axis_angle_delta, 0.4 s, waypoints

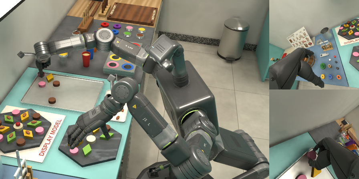R 673 -514 32, 0 0 -100, 0 -100 0, 18, tips 15 23 124, 15 67 126, 7 43 72, -10 40 63, -21 40 57. L 547 287 299, 0 0 -100, -100 0 0, 96, tips 15 12 123, 21 -106 124, 4 -106 125, -13 -107 122, -28 -104 102. Base. Camera 687 1130 1139, -25 -76 -60, -96 26 7

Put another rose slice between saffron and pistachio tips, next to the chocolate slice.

right position: -2.5 6.5 3.7; gripper: 0.2; thumb: 0.1 0.5 -0.1; index: 0.0 -0.5 -0.1; middle: 0.0 0.0 -0.2; ring: 0.0 0.1 -0.2; little: 0.0 0.0 -0.2
left position: 0.0 0.0 0.0; rotation: -0.28 -0.96 -0.06 0.1
base: 0.0 0.0 0.0
